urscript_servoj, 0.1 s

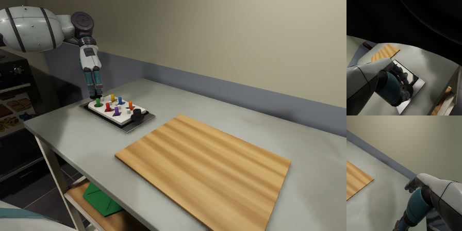R joints 11 66 83 126 80 -115 25, 383 -623 231, 1 0 -100, 94 -34 0, 119, tips 21 -14 152, 30 130 154, 6 130 155. L joints 134 45 -95 80 132 -94 -93, 753 227 61, 0 1 -100, 64 77 0, 17, tips 22 -41 152, 34 -77 154, 9 -80 154. Torso joints 277. Camera 175 -281 362, 83 24 -51, 29 -96 3
servoj([0.1900, 1.1606, 1.4462, 2.1967, 1.3929, -2.0023, 0.4353]) # right
rq_move(0) # right
set_thumb([0.021, -0.014, 0.152]) # right
set_index([0.030, 0.130, 0.154]) # right
set_middle([0.006, 0.130, 0.155]) # right
servoj([2.3346, 0.7829, -1.6521, 1.3948, 2.3016, -1.6475, -1.6185]) # left
rq_move(218) # left
set_thumb([0.022, -0.041, 0.152]) # left
set_index([0.034, -0.077, 0.154]) # left
set_middle([0.009, -0.080, 0.154]) # left
set_torso([0.277])

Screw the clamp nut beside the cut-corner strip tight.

servoj([2.3331, 0.7831, -1.6519, 1.3951, 2.3008, -1.6467, -1.6192]) # left
rq_move(250) # left
set_thumb([0.024, -0.057, 0.147]) # left
set_index([0.033, -0.070, 0.151]) # left
set_middle([0.009, -0.071, 0.151]) # left
